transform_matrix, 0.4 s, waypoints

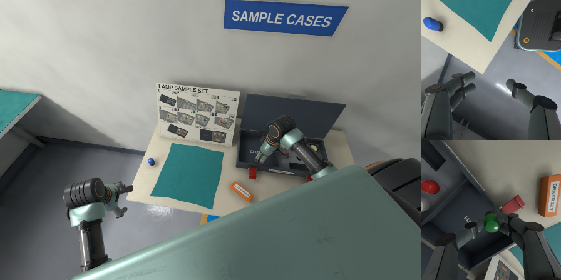R 362 -376 111, 0 0 -100, -41 91 0, 21, tips 0 -20 145, 12 17 146, -12 20 147. L 381 247 126, 15 0 -99, -99 0 -15, 53, tips 0 36 146, 12 -35 146, -12 -35 146. Base. Head -20 57. Camera 118 -25 808, 51 -19 -84, -34 -94 0
right matrix: -0.911 -0.411 -0.002 0.362 -0.411 0.911 0.002 -0.376 0.001 0.002 -1.000 0.111; gripper: 0.021; thumb: 0.000 -0.020 0.145; index: 0.012 0.017 0.146; middle: -0.012 0.020 0.147
left matrix: 0.001 -0.988 0.153 0.381 -1.000 -0.001 0.001 0.247 -0.001 -0.153 -0.988 0.126; gripper: 0.053; thumb: 0.000 0.036 0.146; index: 0.012 -0.035 0.146; middle: -0.012 -0.035 0.146
base: 0.000 0.000 0.000
head: -0.350 0.998

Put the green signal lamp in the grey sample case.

right matrix: -0.946 -0.323 -0.002 0.335 -0.323 0.946 0.000 -0.526 0.002 0.000 -1.000 0.111; gripper: 0.006; thumb: 0.000 -0.011 0.142; index: 0.012 0.012 0.144; middle: -0.012 0.010 0.144
left matrix: 0.001 -0.988 0.153 0.382 -1.000 -0.001 0.002 0.247 -0.002 -0.153 -0.988 0.126; gripper: 0.054; index: 0.012 -0.035 0.147; middle: -0.012 -0.035 0.147
